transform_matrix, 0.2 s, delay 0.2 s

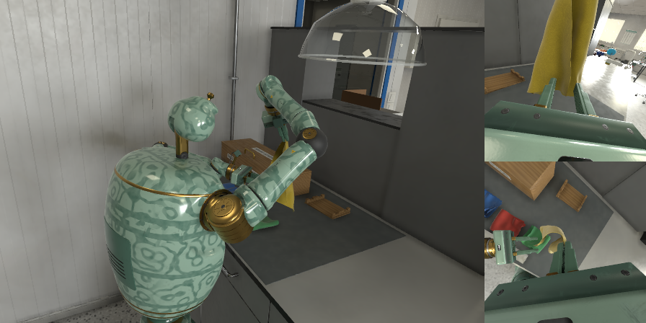R 503 -38 1298, 46 -5 -89, 54 -78 32, 2. L 473 28 1102, 43 -90 -8, -90 -43 0, 35. Base. Camera -452 -833 1644, 64 69 -34, 74 -67 5
right matrix: 0.706 0.540 0.459 0.503 0.627 -0.778 -0.049 -0.038 0.331 0.322 -0.887 1.298; gripper: 0.002
left matrix: 0.032 -0.903 0.429 0.473 -0.076 -0.430 -0.900 0.028 0.997 -0.003 -0.083 1.102; gripper: 0.035
base: 0.000 0.000 0.000

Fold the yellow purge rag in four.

right matrix: 0.706 0.539 0.460 0.502 0.626 -0.778 -0.049 -0.038 0.332 0.322 -0.887 1.298; gripper: 0.003
left matrix: 0.032 -0.903 0.429 0.473 -0.076 -0.430 -0.900 0.028 0.997 -0.003 -0.082 1.103; gripper: 0.017
